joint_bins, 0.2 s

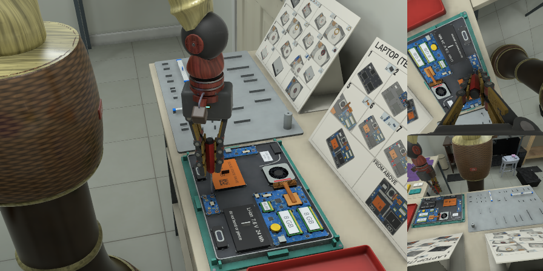R joints 32 21 43 94 0 22 -109, 449 -262 963, 0 0 -100, -97 24 0, 16. Torso joints 409. Camera 384 -1005 1539, 6 82 -56, 99 -10 -5

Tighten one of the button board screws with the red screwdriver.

128 129 129 128 128 127 128 0 128
